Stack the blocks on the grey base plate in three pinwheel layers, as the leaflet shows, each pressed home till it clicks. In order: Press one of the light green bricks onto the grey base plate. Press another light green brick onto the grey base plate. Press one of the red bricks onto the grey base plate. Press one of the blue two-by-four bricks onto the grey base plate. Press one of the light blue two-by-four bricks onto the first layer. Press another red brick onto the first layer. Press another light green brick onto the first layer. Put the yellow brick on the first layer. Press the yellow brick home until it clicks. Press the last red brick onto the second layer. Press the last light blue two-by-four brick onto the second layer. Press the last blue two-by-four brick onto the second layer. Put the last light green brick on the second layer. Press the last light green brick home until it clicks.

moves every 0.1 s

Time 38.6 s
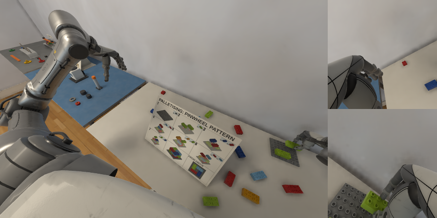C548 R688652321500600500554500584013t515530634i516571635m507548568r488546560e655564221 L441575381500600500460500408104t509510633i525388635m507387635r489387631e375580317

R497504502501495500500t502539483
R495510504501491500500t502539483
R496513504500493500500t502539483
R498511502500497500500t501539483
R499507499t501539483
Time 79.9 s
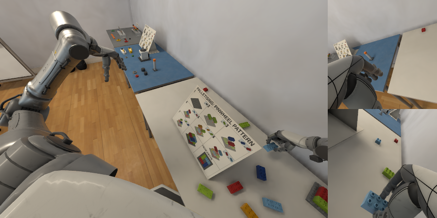C548 R651648316500600500473500596013t515530634i517571635m507549567r489547560e656554216 L441576381500600500460500408104t509510633i525388635m507387635r489387631e375580317

R521499470500520500500t504539483
R522499470501521500500t504539483
R522500470501521500500t504539483
R522500470500520500500t504539483
R522500470500520500500t504539483
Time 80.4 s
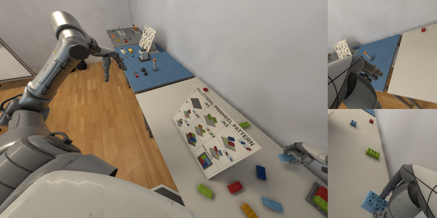C548 R663648301500600500509500600013t515530634i517571635m507549567r489547560e654553200 L441576381500600500460500408104t509510633i525388635m507387635r489387631e375580317

R523500470500521500500t504539483
R523500470500521500500t504539483
R523499470500521499500t504539483
R523500470500521499500t504539483
R522500470500520500500t504539483
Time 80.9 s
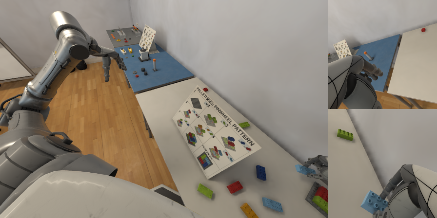C548 R675648286500600500545500589013t515530634i517571635m507549567r489547560e651553188 L441576381500600500460500408104t509510633i525388635m507387635r489387631e375580317

R522499470500520500500t504539483
R522499470500520500500t504539483
R522500470500521499500t504539483
R523500470500520499500t504539483
R522500471500519500500t504539483
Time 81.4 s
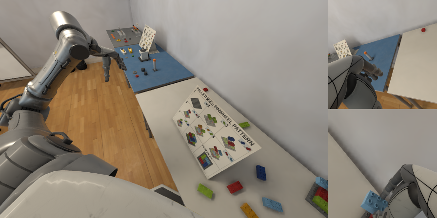C548 R687648271500600500573500568013t515530634i517571635m507549567r489547560e649549182 L442576381500600500460500408104t509510633i525388635m507387635r489387631e375580317

R517504476500516500500t504539483
R510511484500510500500t504539483
R505513492500505499500t504539483
R501509497t504539483
R500503499t505539483
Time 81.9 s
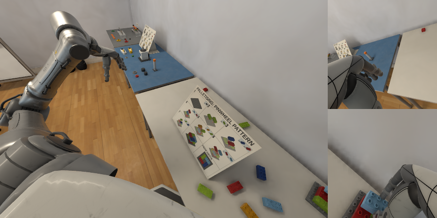C548 R692653264500600501584500555013t515530634i517571635m507549567r489547560e648552180 L442576381500600500460500408104t509510633i525388635m507387635r489387631e375580317

Rt505539483
Rt505539483
Rt505539483
Rt505539483
Rt505539483
Rt505539483
R498499500t505539483
Rt505539483
Rt505539483
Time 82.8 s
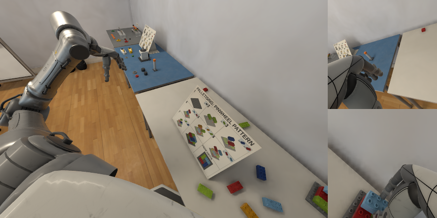C548 R692653264500600500584499555013t515530634i517571635m507549567r489547560e648553180 L442576381500600500460500408104t509510633i525388635m507387635r489387631e375580317

Rt505539483
Rt505539483
Rt505539483
R500500499501501500500t505539483
R501501499501502499500t505539483
R501502499500502499500t505539483e502503503
R500502500t505539483
R501502500t505539483
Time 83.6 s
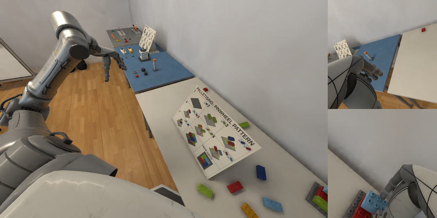C548 R693654264501600501585499553013t515530634i517571635m507549567r489547560e648553180 L442575381500600500460500408104t509510633i525388635m507387635r489387631e375580317

R501502500t505539483
R499501500t505539483
R497500501t505539483
R496500499t505539483
R497500497t505539483
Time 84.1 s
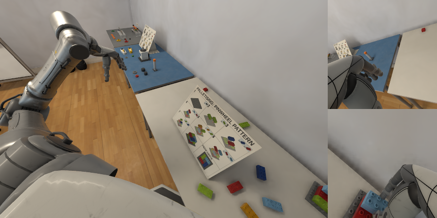C548 R692654265501600501585499553013t515531634i517571635m507549567r489547560e648554181 L442575381500600500460500408104t509510633i525388635m507387635r489387631e375580317

R499501496t505539483
R502501497t505539483
R502502498t505539483
R500504500t505539483
R499508501t505539483
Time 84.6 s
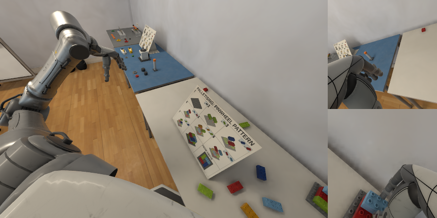C548 R693655264501600501585498553014t515530634i517571635m507549567r489547560e649554180 L442576381500600500460500408104t509510633i525388635m507387635r489387631e375580318

R499511500t505539483
R499513500t505539483
R500516500t505539484
Rt505538484
Rt505539483
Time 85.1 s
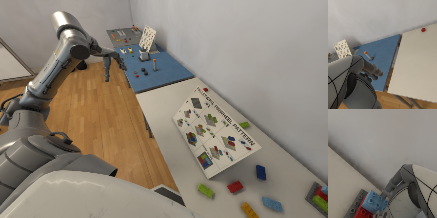C548 R693656265502600501585498553014t515530634i517571635m507549567r489547560e649557181 L442576382500600500460500408104t509510633i525388635m507387635r489387631e376580318

Rt505539483
Rt505539483
R499510499t503531489i505472489
R499504499t501511498i501490498
R499499499t500499500i499500500
R500498499i497500500
R500498498t500499500
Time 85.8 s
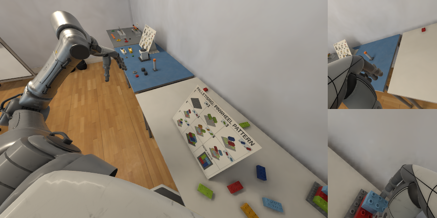C548 R692656265501600500585499553017t515527634i517572635m507549567r489547560e648556180 L442575381500600500460500408104t509510633i525388635m507387635r489387631e375580317

Ri500500499
Rt500498499i500502499
R499498499t499494499i500507499m500499504r500498503
R499496499t499490499i500512500m500499506r500497507
R499490499t499492500i500509500m500499506r500497507
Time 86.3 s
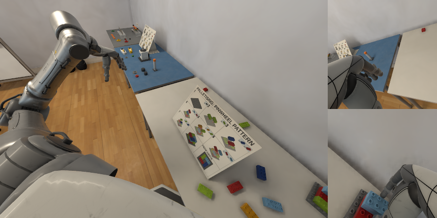C548 R692655264501600501585499553023t514523633i517577635m507548570r489546562e648555180 L441575381500600500460500408104t509510633i525388635m507387635r489387631e375580317

R496482498500499500500t500497501i500504501m499500507r500498507
R487476494500497500500m499500506
R475476489499494501500m500500505r500500503
R461484486499491501500m500500503
R451493485499490501500
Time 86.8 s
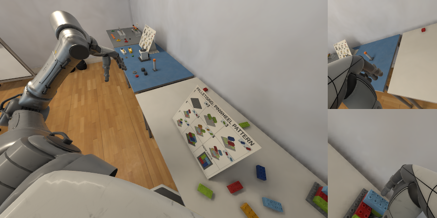C548 R683646261501600500580499559031t513519634i517584636m507547579r489543571e647540178 L441575381500600500460500408104t509510633i525388635m507387635r489387631e375580317

R445499484500489501500r500500501
R445500485500489501500
R446501483500489501500
R451501481500489501500
R461505470500489501500
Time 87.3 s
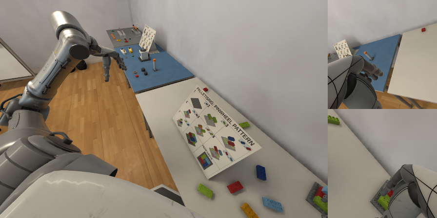C548 R657646253502600500568499573031t513519634i517584636m507547580r489543571e644528179 L442575381500600500460500408104t509510633i525388635m507387635r489387631e375580318

R472510460500489502500
R480513451500489502500
R485514450500490502500
R490513461499492502500
R494511475499495501500
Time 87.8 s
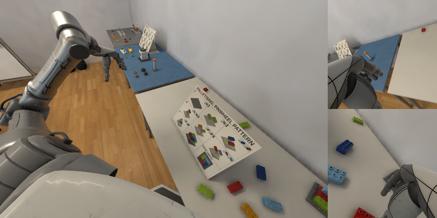C548 R647652232501600501554499584031t513519634i517583636m507547580r489543571e643522182 L442575381500600500460500408104t509510633i525388635m507387635r489387631e375580318

R497507487
hold
hold
hold
R497503499t501503500i500496500
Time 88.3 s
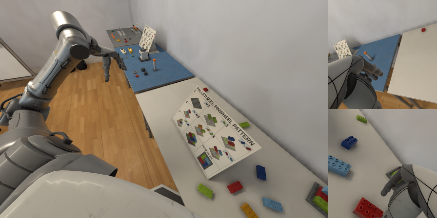C548 R646654229500600500553500585031t513519634i517583636m507547580r489543571e643523181 L442575381500600500460500408104t509510633i525388635m507387635r489387631e375580318

R495509498t501509499i501491499m500500499r500500499
R495514498500501500500t500501500i499499500m500499500r499500500
R497516498t500503499i500496499m500500501r499500500
R498514498t499498500i499502500m500500501r500500501
R499510499r501500500
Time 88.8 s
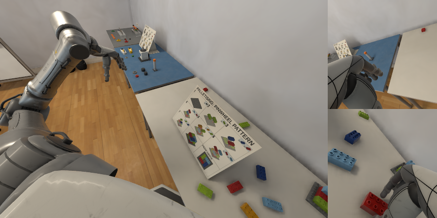C548 R644661229500600500553500585024t514523634i516578635m507547580r489543572e644531176 L442575381500600500460500408104t509510633i525388635m507387635r489387631e375580318

hold
hold
hold
Rt500503500i500497500
Rt501506500i500494500
R500500499t502509500i500491500
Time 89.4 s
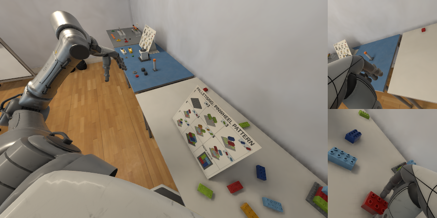C548 R644661229500600500553500585019t515526634i516576635m507547580r490543571e644533175 L442575381500600500460500408104t509510633i525388635m507387635r489387631e375580318

Rt501510500i500489500
Rt502510500i501489500
Rt501511497i502488497m500500498r500500499
Rt502526490i504474489m500500496r500500497
Rt504537483i506464482
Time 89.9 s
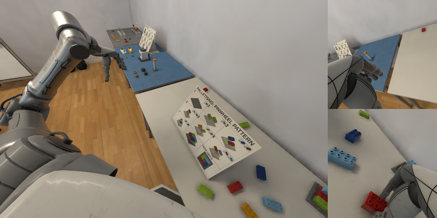C548 R644661229500600500553500585014t515529634i516571635m507547578r490543569e644533174 L442575381500600500460500408104t509510633i525388635m507387635r489387631e375580318

R500495500t504537484m500500497r500500497
R500488502500501500500t505539483i507464483m500500497r500500497
R502480510500503500500t504538484i505463483m500500497r500500497
R505474523500506500500t504538484m500500497r500500497
R509471534500508500500t505539484m500500497r500501497
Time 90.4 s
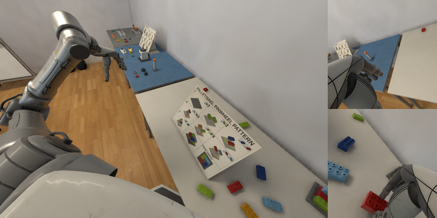C548 R646653235500600500558500581013t515530634i518571635m507547573r490543565e644526179 L442575381500600500460500408104t509510633i525388635m507387635r489387631e375580318

R512472541500510500500t505539484m500500497r500501497
R520477536501511499500t505539484m500500497r500501497
R531484524501511499500t505538484m500500497
R542491513501512499500t505538484m500501497r499501498
R549495506500512499500t505538484
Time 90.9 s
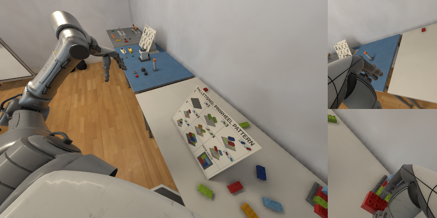C548 R661645249500600500573500568013t515530634i518571635m507548568r489545561e644522182 L442575381500600500460500408104t509510633i525388635m507387635r489387631e375580317

R552498502500512499500t505538484m500501499r500502499
R553498500500512499500t505538484
R545502499501510499500t505538484
R531509498500507499500t505538484
R517516498t505538484
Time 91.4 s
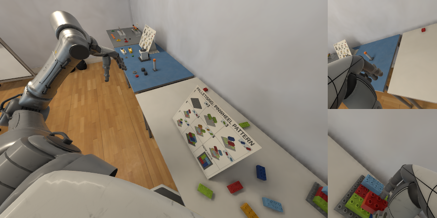C548 R682647249499600500583501555014t515530634i518571635m507548568r489547560e645530179 L442575381500600500460500408104t509510633i525388635m507387635r489387631e375580317

R506519499500501499500t505538484
R500516499t505538484
R499509499t505538484
R499504499t505538484
Rt505538484
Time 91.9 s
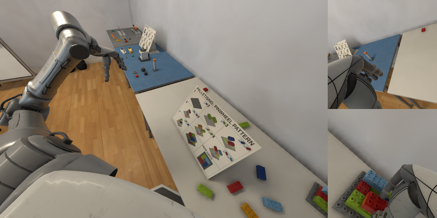C548 R683653250500600500583500555014t515530634i518571635m507548568r489547560e645539176 L442575381500600500460500408104t509510633i525388635m507387635r489387631e375580318

Rt505538484
Rt505539484
Rt506539484
R500499498500501499500t506538484
R500500497500504499500t506538484
R500501497500504499500t506538484
R500502498t506538484
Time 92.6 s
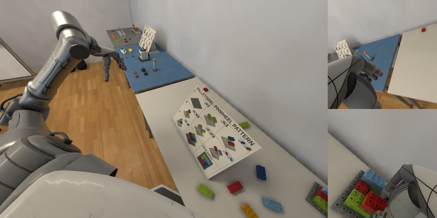C548 R683653249501600500585499552014t515530634i518571635m507548568r489547560e645540175 L442575381500600500460500408104t509510633i525388635m507387635r489387631e375580318

R500503499t506538484
R501503500t506538484
Rt506538484
R499500501t506539483
R497501500t506538484
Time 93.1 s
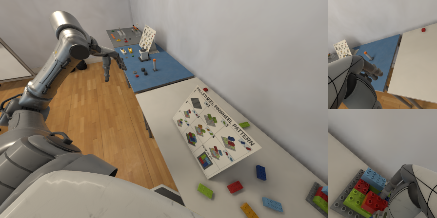C548 R684654249501600500586499552013t515530634i518571635m507548568r489547560e646542175 L442575381500600500460500408104t509510633i525388635m507387635r489387631e375580318

R496501498t506538484
R498501496t506538484
R500501496t506538484
R502501497t506538484
R501503499t506538483
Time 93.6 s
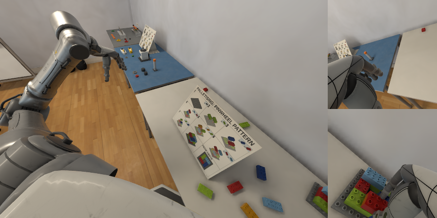C548 R684654249501600500586499552013t515530634i518571635m507548568r489547560e646542175 L442576381500600500460500408104t509510633i525388635m507387635r489387631e375580318

R500506500t506539483
R499509500t507538484
R499512500t507538484
R500514500t505538484
R500513499t505538484
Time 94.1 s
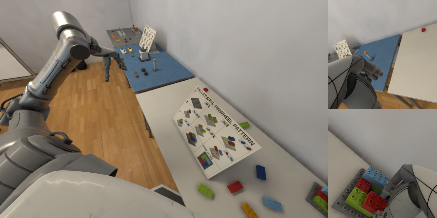C548 R685656249502600500586499552014t515530634i517570635m507548568r489547560e646545175 L442576381500600500460500408104t509510633i525388635m507387635r489387631e376580318

R499512499t505539484
Rt505539484
Rt505539484
Rt505539484
R499506499500501501500t502521494i502480494
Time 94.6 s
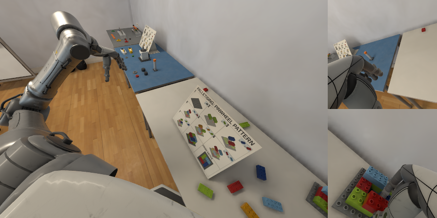C548 R685656249502600500586498552014t515530634i517570635m507548568r489547560e647546175 L442576382500600500460500408104t509510633i525388635m507387635r489387631e376580318

R500500499t500499500i500499500
R500498499i501500500
R499498499i501501500
Rt500501500i500501500
Ri500501500
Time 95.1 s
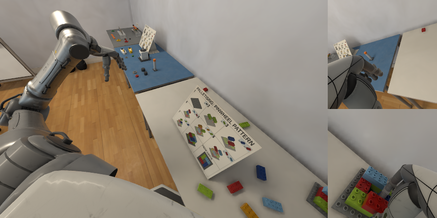C548 R684656249501600500586499551018t515527634i517573635m507548568r489547560e645544174 L442575381500600500460500408104t509510633i525388635m507387635r489387631e375580318

R499498499t500496500i500504500m500500501
R500497499t499492499i500510500m500499506r500498505
R499493500t499491500i499512500m500498508
R499486500500499500500i499507500m500498508r500499506
R496479507500497500500t500498500i499501500m500500506r500499506
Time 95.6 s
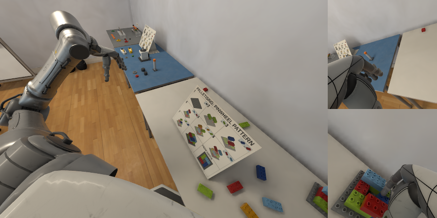C548 R683652249501600500585499552031t513518634i517584635m507546576r489545566e645541175 L442575381500600500460500408104t509510633i525388635m507387635r489387631e375580318

R492475518499492500500m500501504r500499505
R487479533499488500500r500499504
R484489543500485500500
R481496549500484501500m500500501
R481499551500484501500
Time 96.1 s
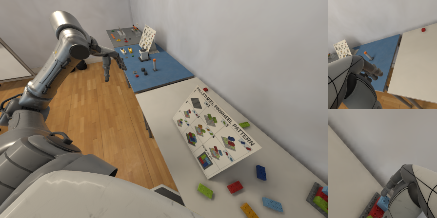C548 R676645269500600499571501570031t513518634i516583635m507547580r489544571e647542179 L442575381500600500460500408104t509510633i525388635m507387635r489387631e375580318

R480499552501484500500
R480499551501484499500e509531522
R480499551501483500500
R480498552501483500500
R480498551501484500500
